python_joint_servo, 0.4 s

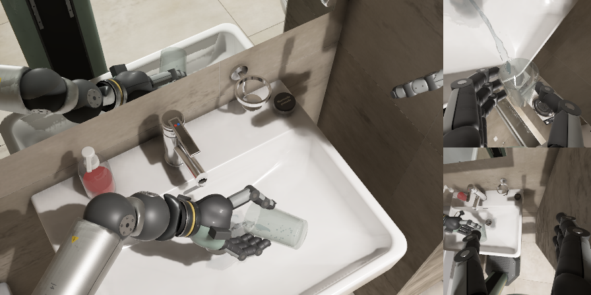R joints 22 110 8 130 -66 17 -135, 474 -373 357, 57 16 -81, 11 -99 -11, 126, tips 0 -75 145, 23 74 147, 0 74 147, -23 74 147. L joints 67 28 -78 90 -53 22 -102, 488 -90 85, -24 -79 -56, 41 -60 68, 54, tips 0 39 145, 23 -37 147, 0 -32 147, -23 -24 147. Torso joints 758. Camera 155 187 1048, 45 -26 -85, -50 -87 0
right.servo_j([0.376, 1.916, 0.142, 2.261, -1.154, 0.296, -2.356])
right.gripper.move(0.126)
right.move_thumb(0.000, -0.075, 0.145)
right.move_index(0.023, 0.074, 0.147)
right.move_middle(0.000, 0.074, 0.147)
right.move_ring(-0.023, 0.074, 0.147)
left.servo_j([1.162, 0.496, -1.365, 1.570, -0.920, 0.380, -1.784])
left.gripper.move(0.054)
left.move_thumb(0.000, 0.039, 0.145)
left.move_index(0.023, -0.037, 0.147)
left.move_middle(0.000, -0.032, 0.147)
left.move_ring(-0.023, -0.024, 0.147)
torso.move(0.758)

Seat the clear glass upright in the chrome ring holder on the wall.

right.servo_j([0.378, 1.915, 0.141, 2.262, -1.155, 0.296, -2.356])
left.servo_j([1.147, 0.484, -1.358, 1.501, -0.927, 0.471, -1.788])
left.gripper.move(0.039)
left.move_thumb(0.000, 0.019, 0.141)
left.move_index(0.023, -0.026, 0.145)
left.move_middle(0.000, -0.021, 0.145)
left.move_ring(-0.023, -0.013, 0.144)
